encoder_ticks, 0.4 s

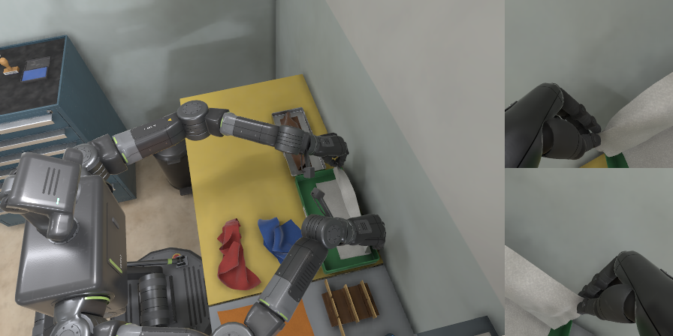R joints 102 20 -92 62 -127 55 -125, 757 -118 166, 28 0 -96, 96 -1 28, 0, tips 15 40 126, 21 53 126, 3 49 127, -12 47 122, -28 49 109. L joints 94 19 -76 61 44 -59 47, 761 119 157, 28 0 -96, -96 2 -28, 0, tips 15 -40 125, 22 -52 126, 4 -51 125, -12 -47 121, -27 -48 110. Torso joints 211. Base. Camera 431 -357 1037, 7 51 -86, 97 -23 -6
3211,2278,1002,2752,603,2675,629,0,15,40,126,21,53,126,3,49,127,-12,47,122,-28,49,109,3113,2269,1180,2738,2552,1382,2581,0,15,-40,125,22,-52,126,4,-51,125,-12,-47,121,-27,-48,110,211,0,0,2048

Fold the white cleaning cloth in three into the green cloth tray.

3200,2312,994,2831,595,2705,668,0,16,63,119,20,42,122,4,42,124,-12,48,121,-28,49,109,3098,2305,1162,2817,2557,1350,2622,0,17,-58,119,21,-42,122,5,-47,123,-12,-47,121,-27,-48,110,211,0,0,2048
